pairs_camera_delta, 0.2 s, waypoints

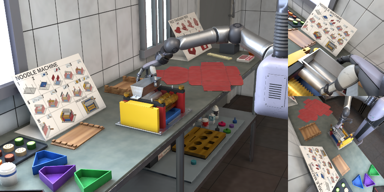R 13 -57 1738, -11 99 11, -85 -15 50, 77, tips 13 -6 104, 20 84 105, 5 84 105, -8 35 52. Base. Camera 714, -3 -94 -35

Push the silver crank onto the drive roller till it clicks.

position x=-1 y=-9 z=-4 grip=-1 thumb thumb_x=+0 thumb_y=+0 thumb_z=+0 index index_x=-1 index_y=+0 index_z=+0 middle middle_x=+0 middle_y=+0 middle_z=+0 ring ring_x=+0 ring_y=-1 ring_z=+3
